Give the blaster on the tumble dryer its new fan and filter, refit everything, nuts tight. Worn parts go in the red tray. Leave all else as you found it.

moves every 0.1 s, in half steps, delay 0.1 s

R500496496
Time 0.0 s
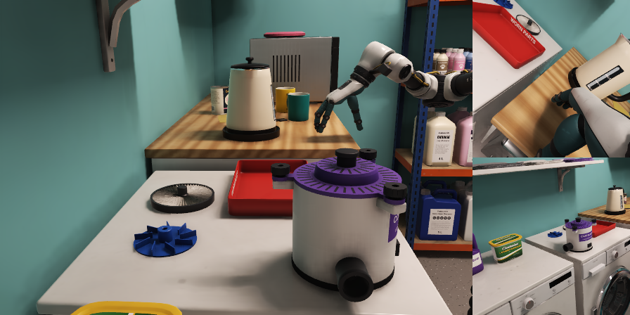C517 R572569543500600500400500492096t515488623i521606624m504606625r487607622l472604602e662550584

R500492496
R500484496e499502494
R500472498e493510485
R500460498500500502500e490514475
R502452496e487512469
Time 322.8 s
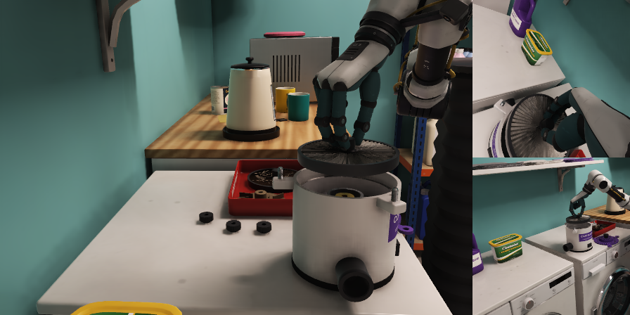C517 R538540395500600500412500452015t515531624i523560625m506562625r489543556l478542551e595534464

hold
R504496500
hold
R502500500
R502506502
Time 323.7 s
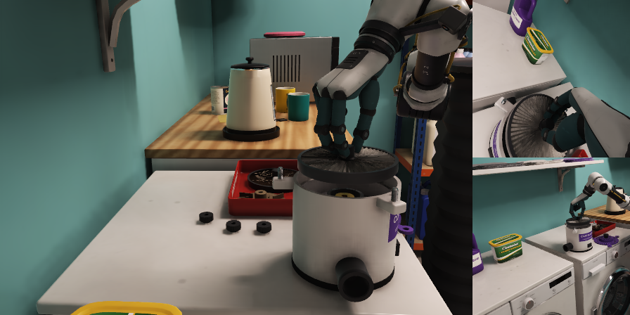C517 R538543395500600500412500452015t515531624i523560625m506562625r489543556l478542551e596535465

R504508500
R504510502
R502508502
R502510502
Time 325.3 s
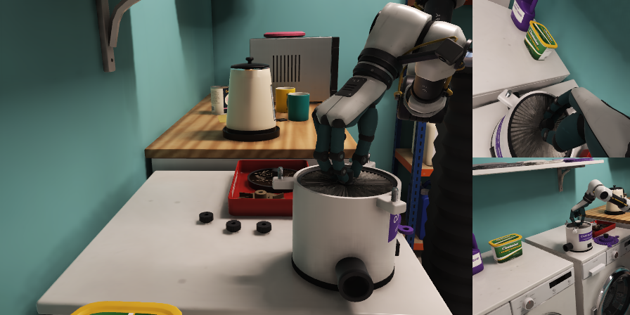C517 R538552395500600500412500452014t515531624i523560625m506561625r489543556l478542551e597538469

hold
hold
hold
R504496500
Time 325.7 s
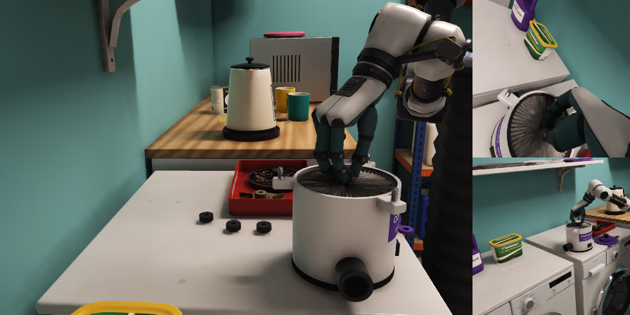C517 R538552395500600500412500452015t515531624i523560625m506561625r489543556l478542551e597538469

hold
Rt500508498i499496499m500495498
Rt501500500i500499500m500499500
Rt500498500i500502500m500502500
Rt500497500i500504500m500504500
Rt500491500i500512500m500511500r500499502l500499501
Rt500491500r501496504l500500503
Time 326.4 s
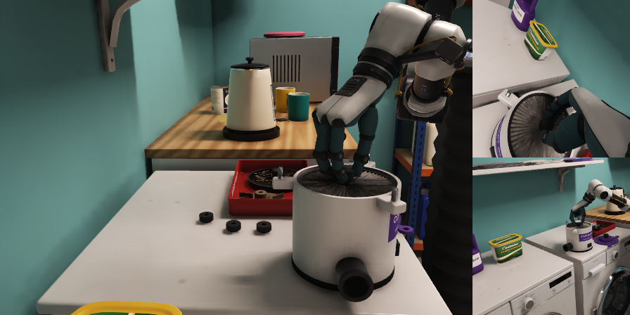C517 R538552395500600500412500452025t515526625i523566625m506567625r490543556l478541551e597538469

R502496500500500502500t500495500i500507500m500506500r500499505l500499503
Rm500501500r500499503l501498505
Rr500501504l501498504
Rr500500504l500500503
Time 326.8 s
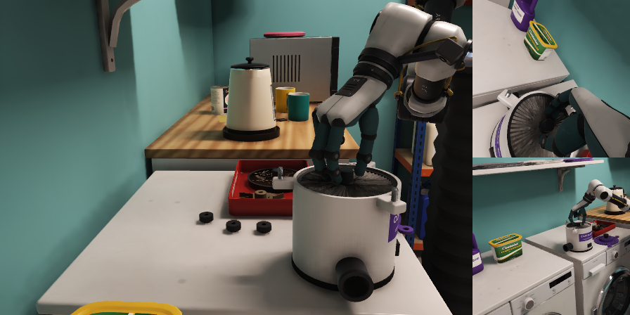C517 R538552395500600500412500452037t515521625i523573625m506572625r490541561l478539557e598538469

Rl500500502
R502496502r500500502
R502498504l501500501
Rr500499501l501500501
Rr500499501
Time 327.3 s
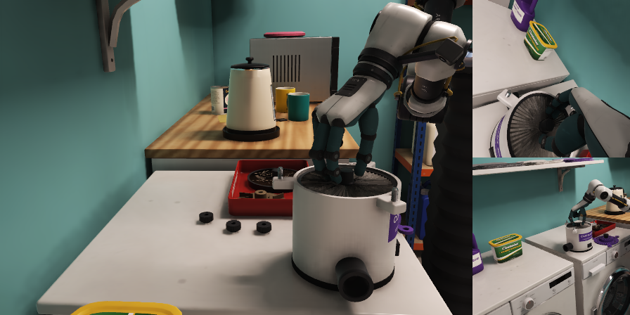C517 R538552396500600500412500452037t515521625i523573625m506572625r490541565l479539559e597538469

hold
hold
R504488500
R504480500
R504468500
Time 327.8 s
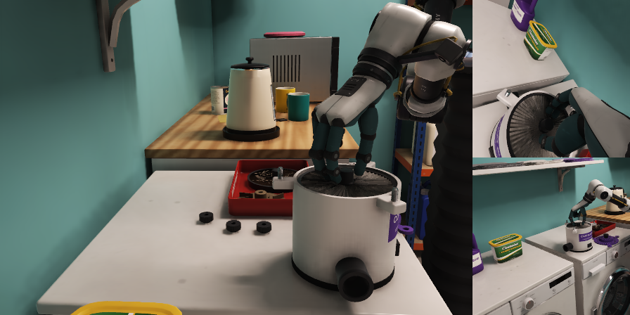C517 R538551395500600500412500452037t515521625i523573625m506572625r490540566l479539559e597537469

R504464504t500495500i500505500m500506500
R512460521
R522464546m500504500
R535470576
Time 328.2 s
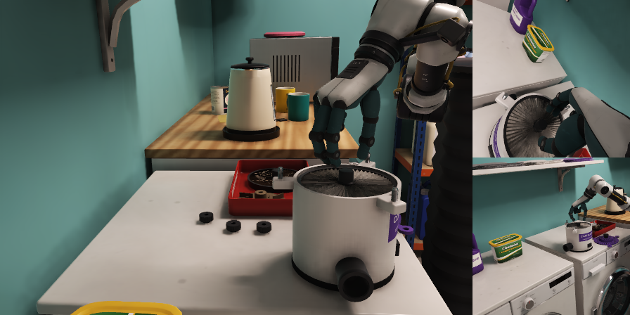C517 R539544399500600500412500452046t515517625i523577625m506578625r490540566l479539559e597538469

R545478597500496500500
R550490607502486500500
R550500607502476500500
R546512599502466498500
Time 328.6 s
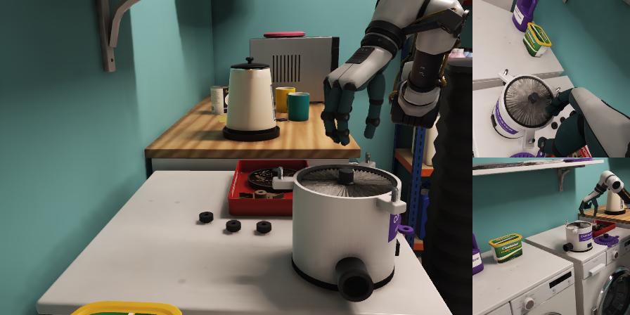C517 R548542418499600500416499445047t515516625i523578625m506578625r490540566l479539559e598544486

R543522589500464498500
R542544583500468498500
R541564576500478500500
R534582562
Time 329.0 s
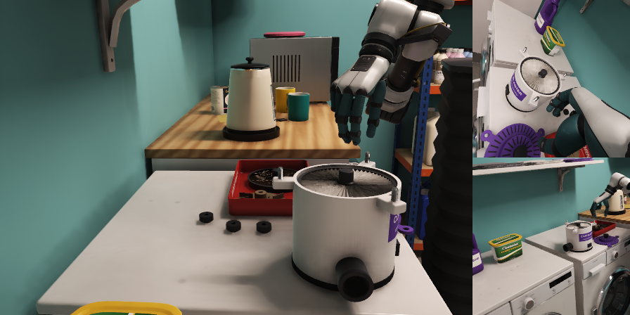C517 R555550435499600500429499429047t515516625i523578625m506578625r490540566l479539559e594544516

R524588541
R514582519
R507566507
R502548500
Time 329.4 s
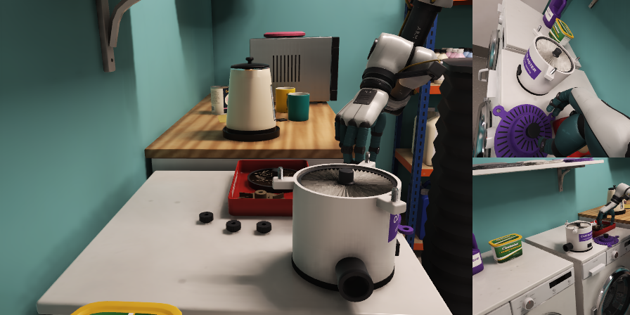C517 R559565441499600500430499429047t515516625i523578625m506578625r490540566l479539559e603543529

R500534498
R500518498
R502506498
hold
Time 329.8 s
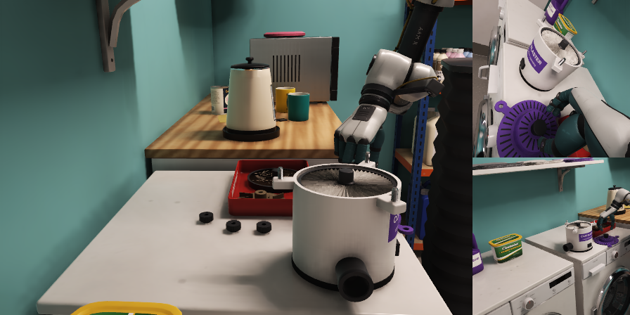C517 R558570441499600500430499429047t515516625i523578625m506578625r490540566l479539559e605543530

hold
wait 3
R501498494
hold
hold
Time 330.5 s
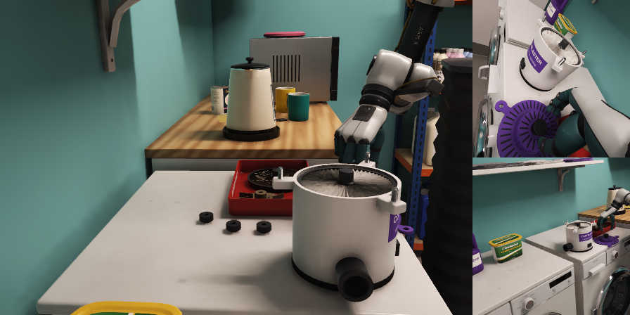C517 R558570440499600500430499429047t515516625i523578625m506578625r490540566l479539559e605544529

hold
R498514498
R496532500
R498544502
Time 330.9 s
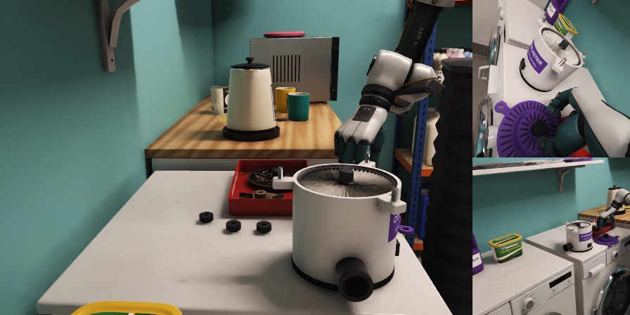C517 R558572440499600500430499429047t515516625i523578625m506578625r490540566l479539559e605544529

R500544500
R502538498
R502528498t500507500i500495500m500495500
R502514498500498500500
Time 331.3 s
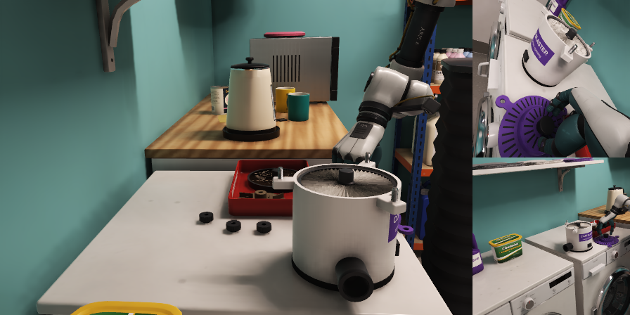C517 R558580440499600500430499429046t515516625i523577625m506578625r490540566l479539559e608544530

Rt500506500i500495500m500495500
Rt500505500i500495500m500495500
Rt500505500i500495500m500495500
R502498498t500505500i500495500m500495500
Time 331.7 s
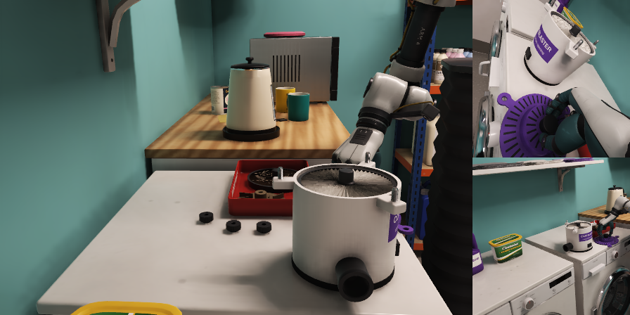C517 R558582440499600500431500428031t515524625i523570626m506570625r490540566l479539559e608544530

Rt500505500i500495500m500495500
Rt500503500i500494500m500495500
Rt500503499i500498499m500499499
Rt501508498i500497499m500498499r500500499l500500499
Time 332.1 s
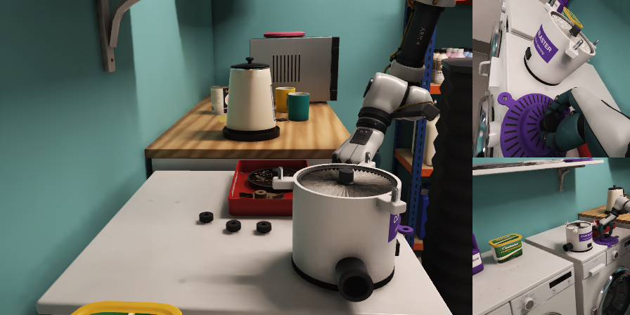C517 R558582440499600500431499428024t515527625i524566626m506566625r490540566l479539559e608544530

Rt501514496i499496498m500496498r500500497l500500497
Rt501514496i499494498m500494498
Ri499493498r500500497l501500497
Rm500493498r500500497
Rl501501498
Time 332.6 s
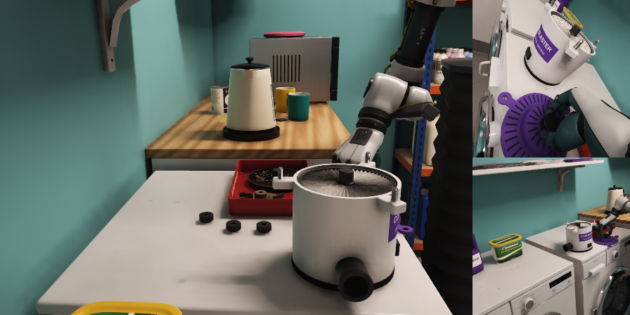C517 R558582440499600500431499428022t515529624i524566625m506566625r490540562l479539556e608544530

Rr500500497l500501498
R500492498502498498500
R502484498502494498500r500501497l500500498
R502462500500490500500
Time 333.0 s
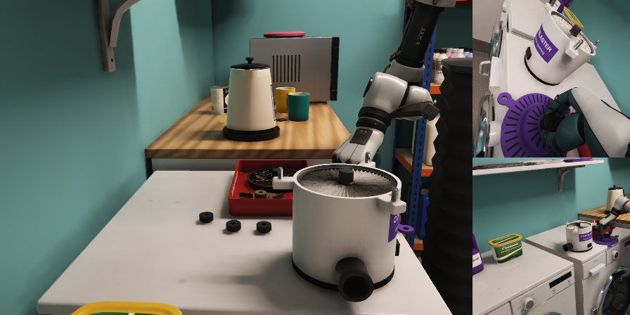C517 R558581440500600501432500427022t515529624i524566625m507566625r490540559l479540553e607543530

R506438505500482500500l500501498
R513416513500488500500
R520404520500506500500r500501499
R524404522500526500500
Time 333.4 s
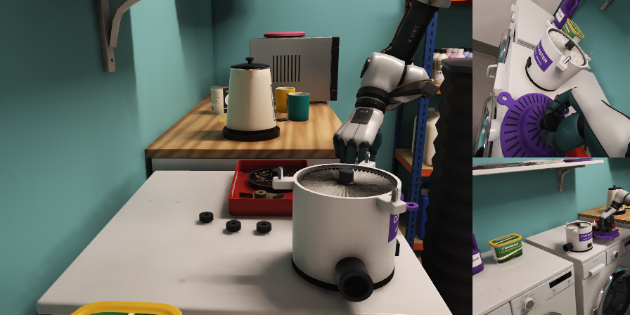C517 R559567443500600500436500423022t515529624i524566625m507566625r490541557l478541551e599540535

R524412518500536500500
R519416508502536500500r499501499
R513412493502532500500
R501410472502522500500
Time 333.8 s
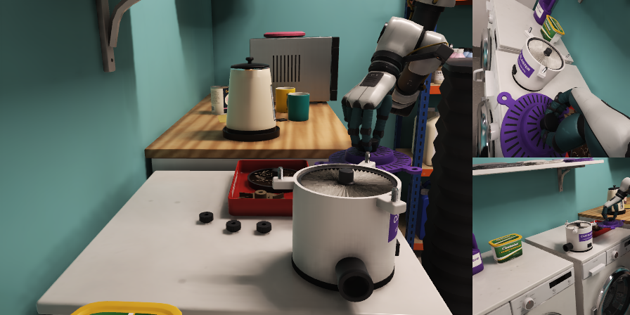C517 R563551446500600500421500439022t515529624i524566625m507566625r490542556l478541551e608546522

R485412446500512500500
R469420423
R459430408
R454440399
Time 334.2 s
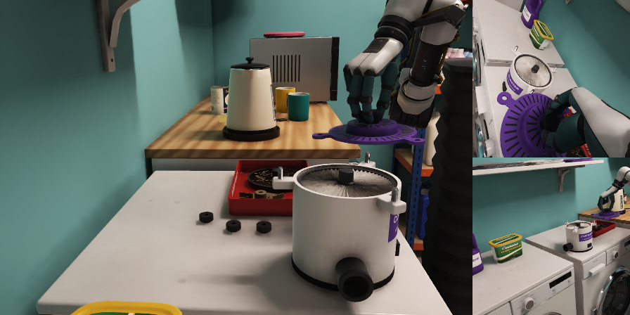C517 R558536433500600500417500444022t515529624i524566625m507566625r490542556l478541551e602546494

R452448395
R450456395500504500500
R448462394500510500500
R448470398500514502500
